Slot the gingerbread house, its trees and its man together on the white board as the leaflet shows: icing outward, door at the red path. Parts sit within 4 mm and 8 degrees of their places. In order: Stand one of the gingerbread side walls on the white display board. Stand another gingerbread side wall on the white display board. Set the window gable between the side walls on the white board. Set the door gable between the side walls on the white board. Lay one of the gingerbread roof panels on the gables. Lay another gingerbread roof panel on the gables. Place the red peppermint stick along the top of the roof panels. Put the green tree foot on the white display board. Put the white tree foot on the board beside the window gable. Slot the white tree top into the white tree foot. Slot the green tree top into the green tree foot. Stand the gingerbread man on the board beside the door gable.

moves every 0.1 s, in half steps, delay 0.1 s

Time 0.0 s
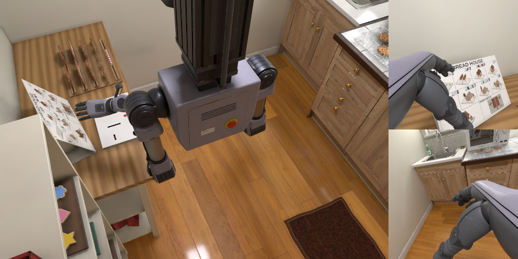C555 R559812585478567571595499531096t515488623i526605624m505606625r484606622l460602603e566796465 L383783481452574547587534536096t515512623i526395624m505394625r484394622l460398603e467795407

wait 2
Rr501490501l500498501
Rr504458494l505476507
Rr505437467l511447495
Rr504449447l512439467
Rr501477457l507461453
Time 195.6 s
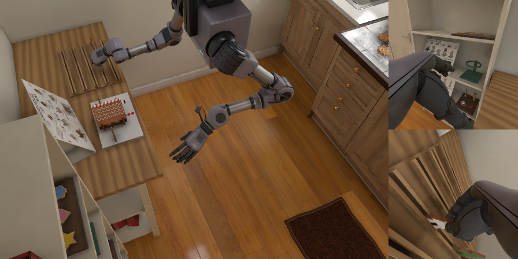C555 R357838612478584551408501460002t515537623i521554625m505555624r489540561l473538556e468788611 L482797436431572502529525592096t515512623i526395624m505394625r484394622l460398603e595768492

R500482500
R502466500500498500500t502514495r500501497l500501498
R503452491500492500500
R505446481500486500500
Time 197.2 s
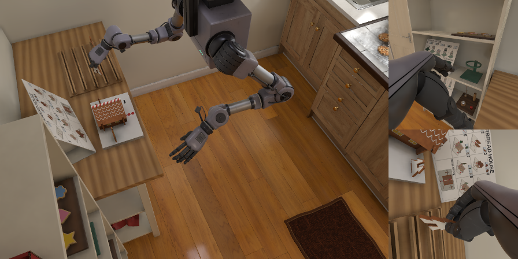C555 R363813580451583525456500410002t515537624i521553625m505555623r488542556l472540551e470785618 L482797436431572502529525592096t515512623i526395624m505394625r484394622l460398603e595768492

R510474448500464498500
R509474446498464498500
R508474450498466498500
R508474450500466500500
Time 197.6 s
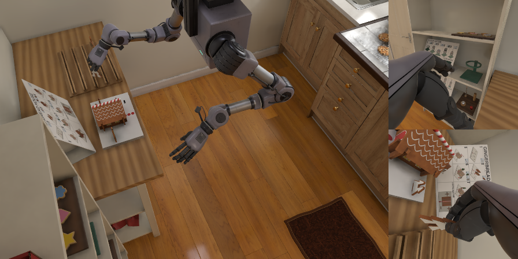C555 R365807568446584511481500402002t515537624i521553625m505555623r488542556l472540551e465785616 L482797436431572502529525592096t515512623i526395624m505394625r484394622l460398603e595768492

R510474448500466500500
R510474448498464498500
R508474450498464498500
R508476450500466500500
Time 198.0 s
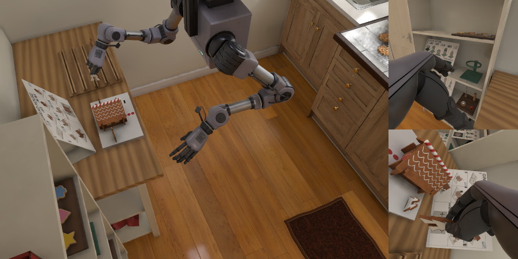C555 R367801556445584496508500400002t515537624i521553625m505555623r488542556l472540551e459785611 L482797436431572502529525592096t515512623i526395624m505394625r484394622l460398603e595768492

R508478452500470500500
R507478456500472498500
R503482469500478498500
R503490479500486498500
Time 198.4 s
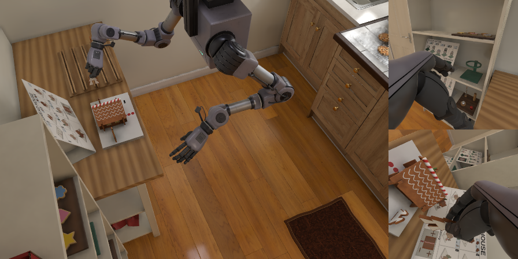C555 R369796545448584483531500405002t515537624i521553625m505555623r488542556l472540551e453785602 L482797436431572502529525592096t515512623i526395624m505394625r484394622l460398603e595768492

R502496489
R499498496500498500500
hold
hold
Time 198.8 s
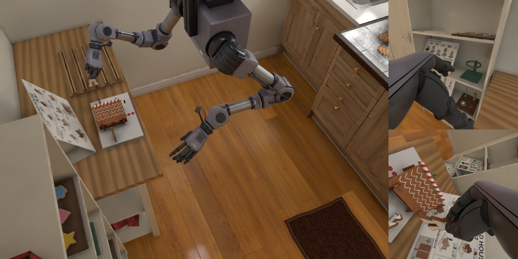C555 R369795542450584479538500407002t515537624i521553625m505555623r488542556l472540551e450784599 L482797436431572502529525592096t515512623i526395624m505394625r484394622l460398603e595768492

R500520500498502500500t503513496i499489496m500496498r500501499l500501500
R498540500498504498500
R500560498498506498500
R497572496498508498500
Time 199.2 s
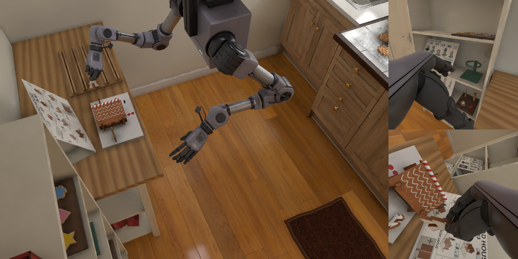C555 R369799542450584479537499407003t515536624i521553625m505555623r488543555l472540551e452785599 L482797436431572502529525592096t515512623i526395624m505394625r484394622l460398603e595768492

R500580498
R500574500500502500500
R500558500
R500540500
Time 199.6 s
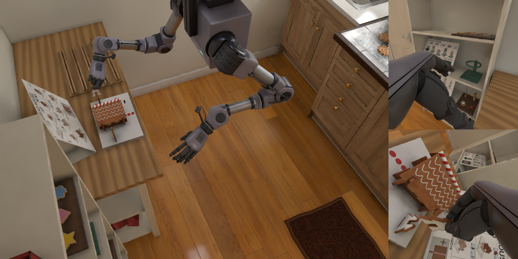C555 R368816542450584480533498406003t515536624i521553625m505555623r488543555l472541551e457788596 L482797436431572502529525592096t515512623i526395624m505394625r484394622l460398603e595768492

R500522500
hold
hold
hold
R502508500
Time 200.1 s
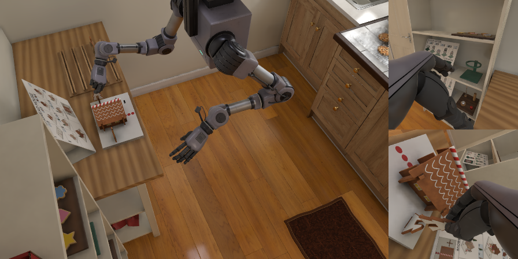C555 R368821542450584480533498406003t515536624i521553625m505555623r488543555l472541551e458789595 L482797436431572502529525592096t515512623i526395624m505394625r484394622l460398603e595768492

R502518500
R500524500
R500528500
R500528500500502498500
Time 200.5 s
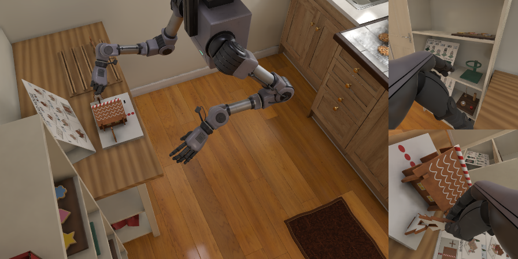C555 R369825542450584480533498406003t515536624i521553625m505555623r488543555l472541551e459789594 L482797436431572502529525592096t515512623i526395624m505394625r484394622l460398603e595768492

R500528500
R500528500
R500530500
R500530500
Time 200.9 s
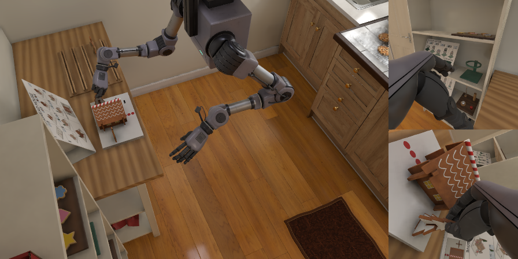C555 R369831542450585481532497405003t515536624i521553625m505555623r488543555l472541551e459790593 L482797436431572502529525592096t515512623i526395624m505394625r484394622l460398603e595768492

R500526500
R500514500
hold
hold
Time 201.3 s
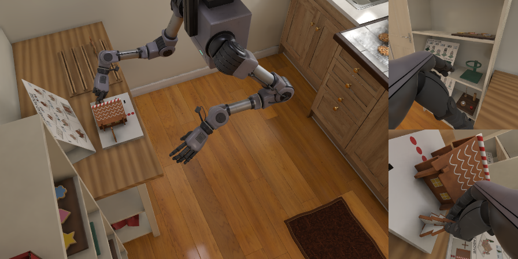C555 R368836542450585481532497405002t515536624i521553625m505555623r488543555l472541551e460790592 L482797436431572502529525592096t515512623i526395624m505394625r484394622l460398603e595768492

Rt502510497i499492497
Rt501503499i500497499m500499499
Rt500499500i500501500m500501500
hold
R500502500i500501500m500501500
Rt500499500i500501500m500501500
Rt500497500i500503500m500503500
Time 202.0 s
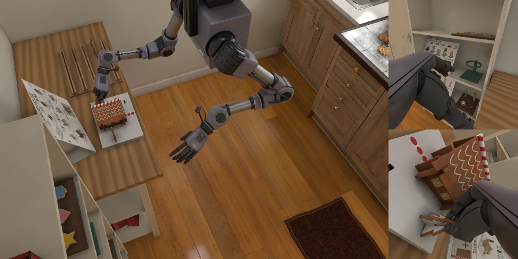C555 R369836542450585481532497405006t515535624i521555626m505556623r488543555l472541551e460790592 L482797436431572502529525592096t515512623i526395624m505394625r484394622l460398603e595768492

Rt500493500i501508500m500507501r500499503l500499502
Rt500495500i501509499r500497506l501498505
Rt500498500m500504501r500498507l501498506
Ri500503500m500502501r500498506l500498505
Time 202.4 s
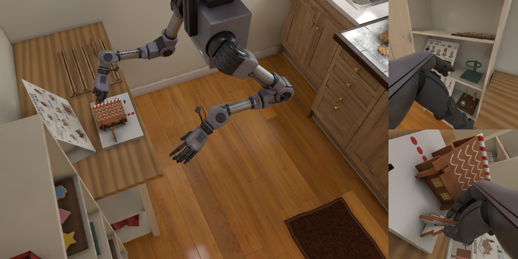C555 R369836542450585481532497405017t515529624i522561625m505562624r488542558l472539553e460790592 L482797436431572502529525592096t515512623i526395624m505394625r484394622l460398603e595768492

Rr500499505l500499503
Rl500500502
Rr500500502
R500498500l500500501
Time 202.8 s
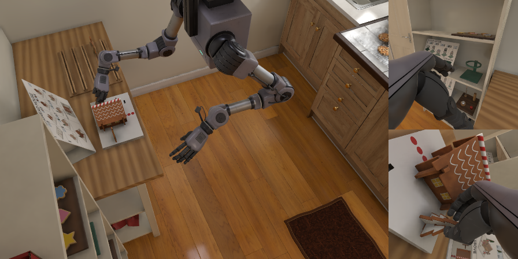C555 R369836542450585481532497405020t515530624i522564625m505564625r489540565l473538559e460790592 L482797436431572502529525592096t515512623i526395624m505394625r484394622l460398603e595768492

R500482500
R499464504
R493454521500508502500
R489454544502518502500
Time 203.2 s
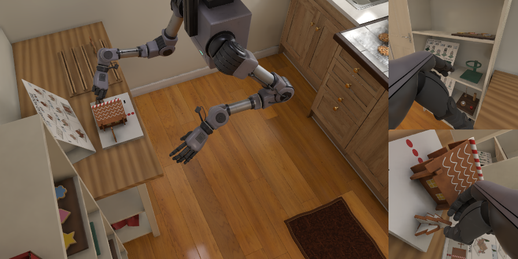C555 R368831542450584481531497405020t515530624i522564625m505564625r489540566l473538559e459790593 L482797436431572502529525592096t515512623i526395624m505394625r484394622l460398603e595768492

R484466565502526500500
R477478581500534502500
R476484587500536502500
R476484589500536502500t500499500m500501500
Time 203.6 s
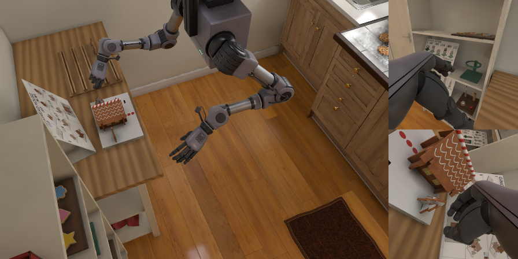C555 R364824558447584494510499401020t515530624i522564625m505564625r489540566l473538559e462788605 L482797436431572502529525592096t515512623i526395624m505394625r484394622l460398603e595768492

R476482587502536502500
R476482587502536502500
R475484585501536504500
R476484587503536504500i500501500m500501500
